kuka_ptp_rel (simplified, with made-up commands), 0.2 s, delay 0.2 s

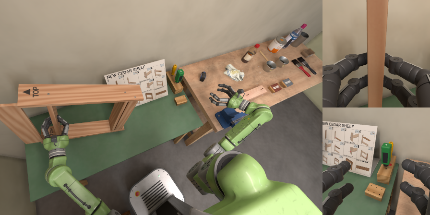R joints 84 -1 53 71 123 -131 79, 361 -581 337, 93 17 -34, 18 -98 -1, 71, tips 18 -44 147, 18 44 147, -18 44 147, -18 -43 146. L joints 14 -24 65 68 73 -41 23, 681 211 328, 96 -29 0, -27 -90 -35, 9, tips 18 11 146, 18 -13 146, -18 -13 146, -18 12 145. Torso joints 762. Base. Camera 230 11 1035, 29 -33 -90, -58 -81 11

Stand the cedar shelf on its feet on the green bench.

R: PTP_REL {A1 -0.06, A2 -0.03, A3 0.01, A4 0.05, A5 -0.08, A6 0.05, A7 0.01}
L: PTP_REL {A1 -3.61, A2 -1.36, A3 2.86, A4 1.13, A5 -5.79, A6 0.03, A7 1.48}
L: GRIP(0.0)
